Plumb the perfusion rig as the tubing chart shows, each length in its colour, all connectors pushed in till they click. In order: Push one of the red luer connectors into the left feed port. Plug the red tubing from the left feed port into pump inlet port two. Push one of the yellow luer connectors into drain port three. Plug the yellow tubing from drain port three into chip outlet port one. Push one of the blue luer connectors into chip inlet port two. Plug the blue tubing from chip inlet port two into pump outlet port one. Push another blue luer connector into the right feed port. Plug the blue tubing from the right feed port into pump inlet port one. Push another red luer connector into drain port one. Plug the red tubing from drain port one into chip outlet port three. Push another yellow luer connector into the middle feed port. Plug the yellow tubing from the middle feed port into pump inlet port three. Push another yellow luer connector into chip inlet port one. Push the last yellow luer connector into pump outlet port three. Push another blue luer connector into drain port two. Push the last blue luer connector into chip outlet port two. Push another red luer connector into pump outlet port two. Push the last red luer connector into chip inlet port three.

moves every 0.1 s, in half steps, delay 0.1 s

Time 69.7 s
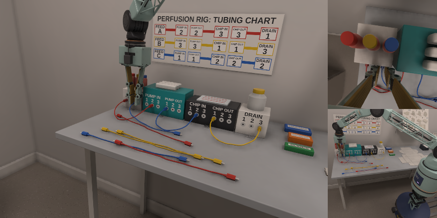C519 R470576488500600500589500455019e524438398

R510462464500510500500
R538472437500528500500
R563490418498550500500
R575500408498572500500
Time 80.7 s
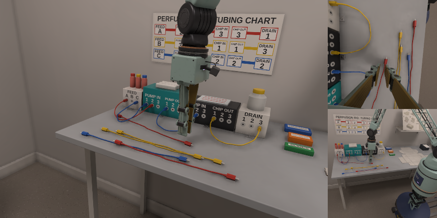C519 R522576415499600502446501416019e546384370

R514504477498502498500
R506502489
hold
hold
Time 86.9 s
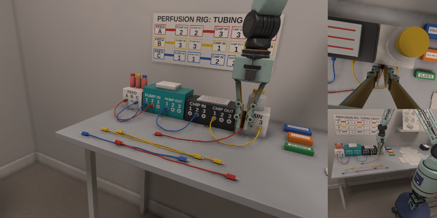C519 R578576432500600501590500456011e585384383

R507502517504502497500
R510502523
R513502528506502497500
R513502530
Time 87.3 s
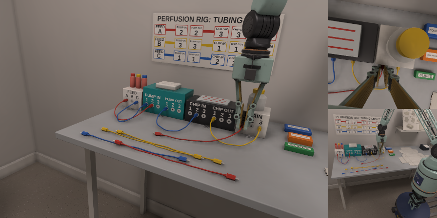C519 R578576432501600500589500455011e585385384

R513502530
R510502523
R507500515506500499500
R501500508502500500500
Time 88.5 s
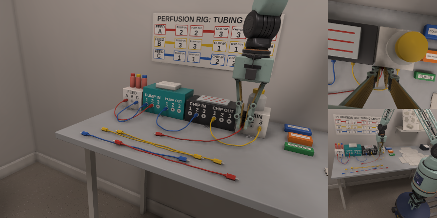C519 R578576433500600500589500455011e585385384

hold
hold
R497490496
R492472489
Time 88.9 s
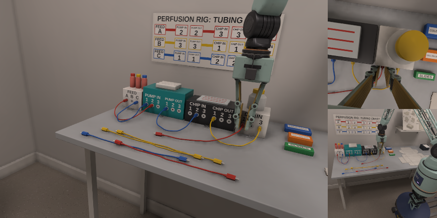C519 R578576433500600499589500455019e585385384

R469464485500492500500
R436470485500478500500
R407488488500454500500
R391500490500430500500
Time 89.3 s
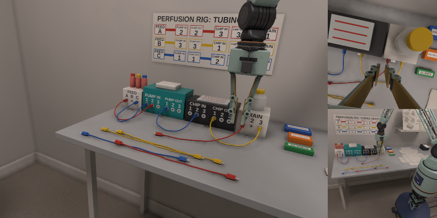C519 R569570430500600500594500465019e581380379

R385506493500414500500
R385512493500408500500
R385514493498408502500
R387516493499408504500
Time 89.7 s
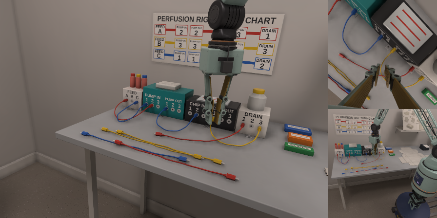C519 R546571428502600500597498525019e565382376

R388514495499408504500
R389514493501408504500
R391514494501416504500
R399514493501426504500
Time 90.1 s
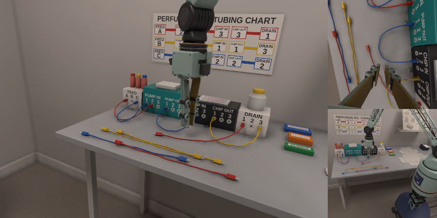C519 R523575427502600500561499579020e550387375

R410512493499444504500
R422512495499464504500
R437508497501482504500
R453504498501492504500
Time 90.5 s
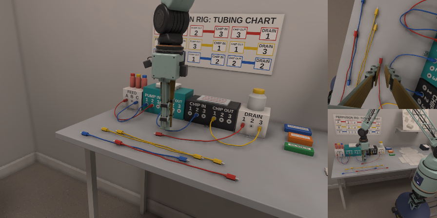C519 R505577425502600500529500596019e537391373

R471504499
hold
R498500500
hold
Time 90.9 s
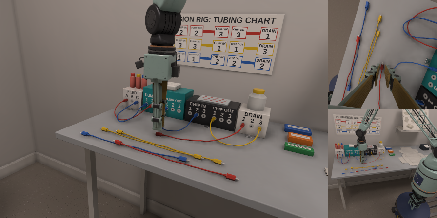C519 R500577425501600500527500596020e534393372

R500500500
R506506499500502500507
R513514496500506500500
R517524495500506500500
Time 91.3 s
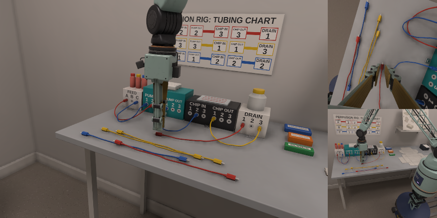C519 R500578425500600500528500596024e534393372

R515528495500506500500
R510528498500504500500
R504522499
R500514500
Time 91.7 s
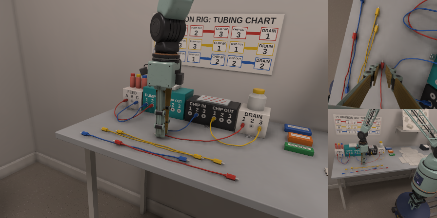C519 R503583424500600500532500595027e534396375

hold
hold
R500504500500500500474
hold
hold
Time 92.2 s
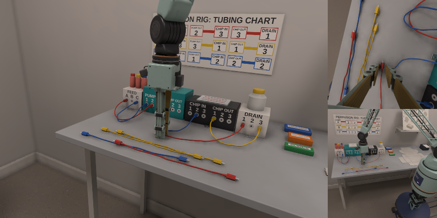C519 R503584424500600500532500595026e534397376

hold
hold
hold
hold
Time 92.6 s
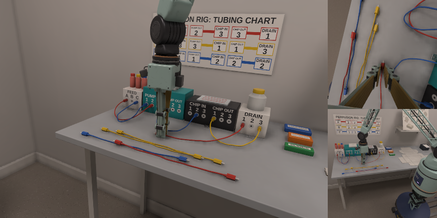C519 R503585424500600500532500595012e534397376

hold
R502498500
R512482500500502500500
R529466503500508500500
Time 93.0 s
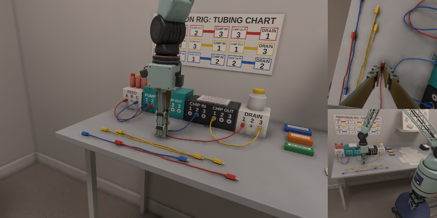C519 R503584424500600500532500595011e534397376

R556458507500530500500
R579462511500554500500
R595472512498578500500
R602478513498592500500
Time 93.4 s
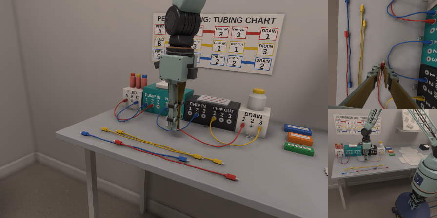C519 R516577426499600501556500583011e542390374

R603486511498598498500
R601486511499598496500
R601486511499598496500
R602486513499596496500
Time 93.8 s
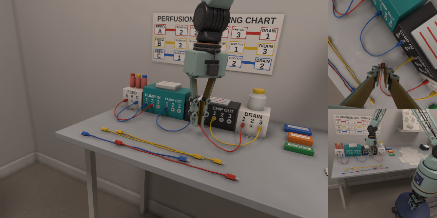C519 R537573428498600501596501526011e557385376

R599486511497590496500
R591488513497580496500
R580502517499560496500
R564518519499536496500
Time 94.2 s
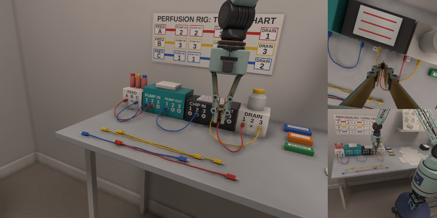C519 R557571431499600500594501465011e571382378

R540530520501516496500
R517530517
R504518510502500498500
hold
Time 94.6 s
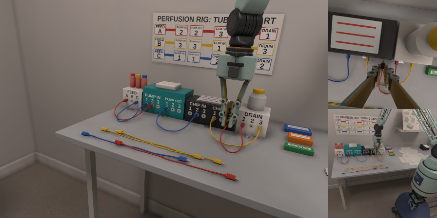C519 R564576434500600500589500454011e576385383

R500500500
hold
hold
hold
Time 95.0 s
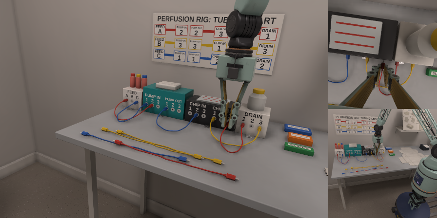C519 R564576435500600500589500455011e576386383

R503500506
R506500511
R506500513
R506500511
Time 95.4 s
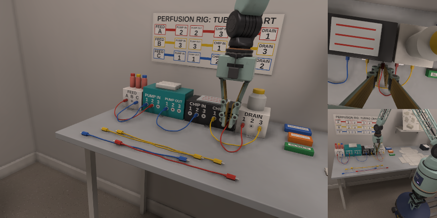C519 R565576436500600500589500455011e576386384

R504500511502500500500
R504500511
R506502511
R506502513504500499500
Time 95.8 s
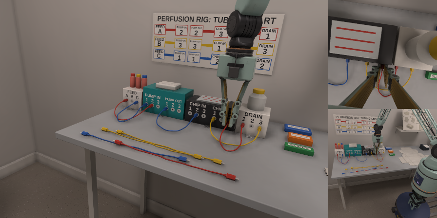C519 R566576438500600500589500455011e577387384

R506502513
hold
hold
R507502517
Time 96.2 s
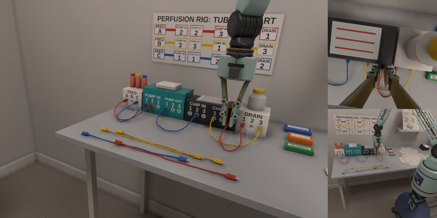C519 R566576438500600501589500455011e577387385

R510502523504502497500
R513502526506502497500
R513502528508500497500
R513502526
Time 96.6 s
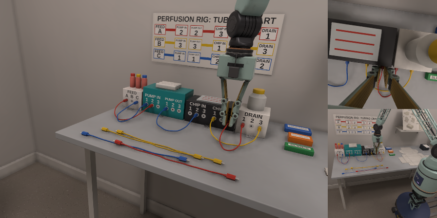C519 R566576439500600500589500455011e577387385

R510502521
R507502515504500497500
R501500508502500500500
R500500502500500500500
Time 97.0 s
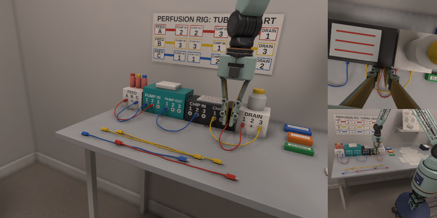C519 R566576439500600500589500455011e578388385

R500500498
R500500498500502498500
hold
R500500498498500502500
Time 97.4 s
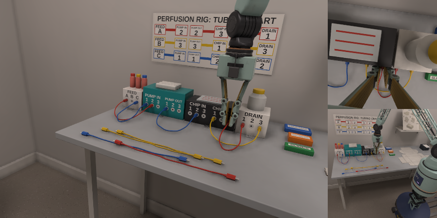C519 R566576439501600500589500454011e577387385

hold
hold
R499500496500500498510
R499500496498498500508
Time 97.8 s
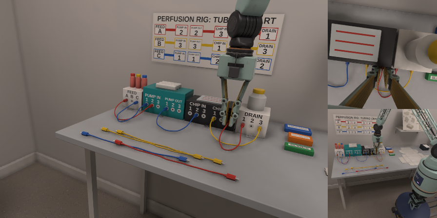C519 R566576439501600500589500454011e578387385

hold
hold
R500496500
R495480493
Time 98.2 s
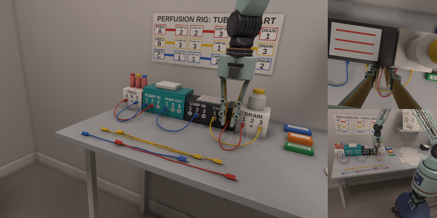C519 R566576439500600500589500455020e577387385

R483466487
R450468482500492500500
R414482482500478500500
R386498485500460500500
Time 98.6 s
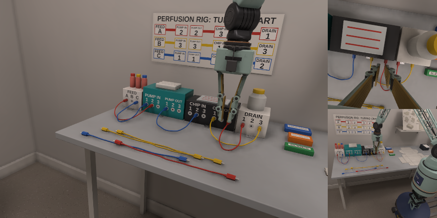C519 R560571436500600500591500458019e575383381

R376504487500444500500
R372512488498432500500
R370512486498428502500
R370512488500426502500
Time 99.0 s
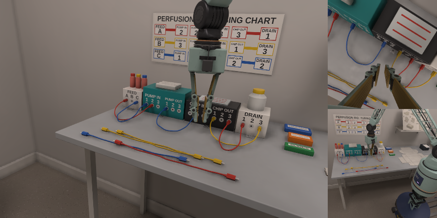C519 R538571433501600500600499492019e559385377

R372510488501426504500
R370512488499426504500
R370512488499428504500
R370512488501426504500
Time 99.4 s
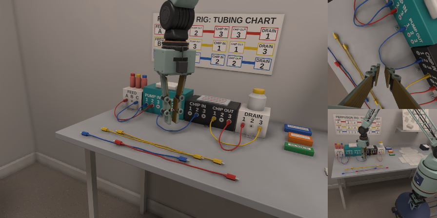C519 R511573431502600500590499544019e542390374

R372510488501428504500
R380510488501440504500
R389510491499452504500
R405510490499468504500
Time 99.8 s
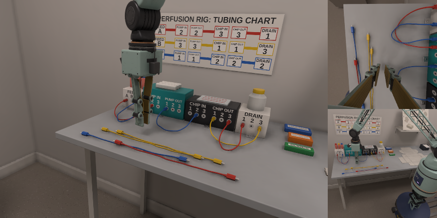C519 R482576428502600500555499584020e526397370

R422508493501482506500
R442506494
R461504499501498504500
R480502501
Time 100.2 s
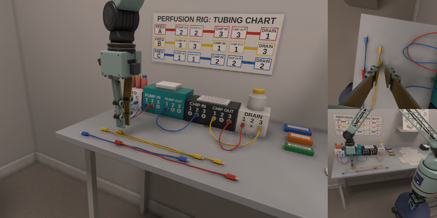C519 R467577426501600500544499590019e516402368

hold
hold
hold
hold
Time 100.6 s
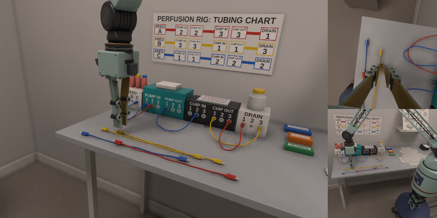C519 R465577426500600500544500590020e515403368

hold
R509512492500502500504
R516522485500504500500
R512528488500504500500
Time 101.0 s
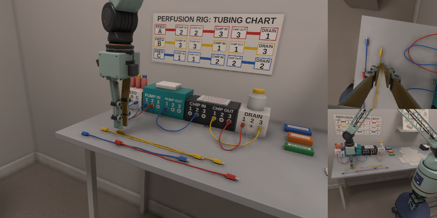C519 R467579425500600500545500589020e515403368

R505524495
R505516507
R508508513
R506506511
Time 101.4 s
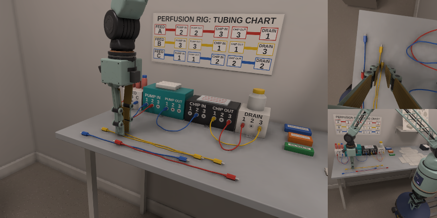C519 R468583425500600500546500589023e515405369

R501514504
hold
R500508502
hold
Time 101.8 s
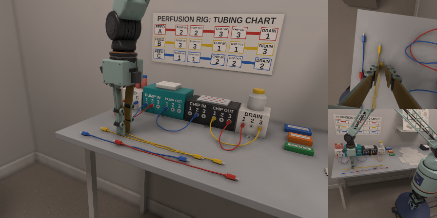C519 R468584426500600499546501589023e515406371

hold
hold
hold
hold
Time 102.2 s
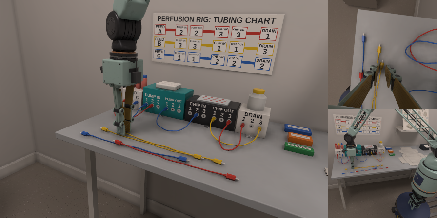C519 R469584426500600499546501589023e515406371

hold
hold
hold
hold
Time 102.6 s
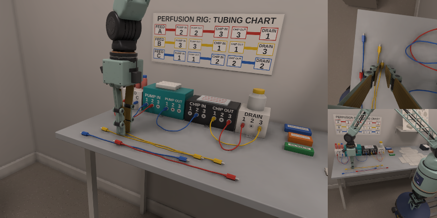C519 R469584426500600499546501589023e515406371

hold
hold
hold
R500510502502500500477
hold
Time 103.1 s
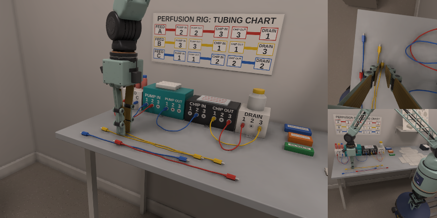C519 R469584426500600499546501589023e515406371

hold
R502508502
hold
hold
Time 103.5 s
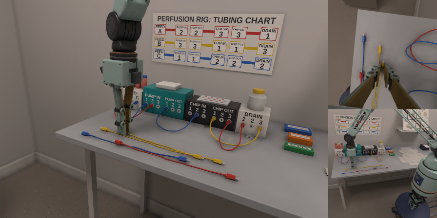C519 R468584426500600499546501589012e515406371

hold
hold
R500490514502502500500
R497474529502508500500
R493464554500526500500
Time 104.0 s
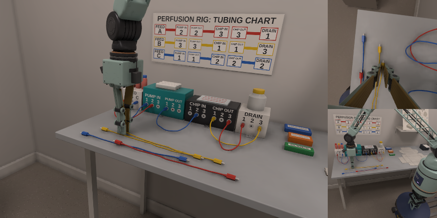C519 R468583427500600500547500588012e516406371

R490466569500540500500
R493480552500532500500
R496492521
hold
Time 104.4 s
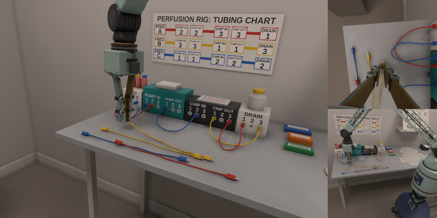C519 R467577438500600498564501577012e518408374

hold
hold
hold
R495494539500536498500
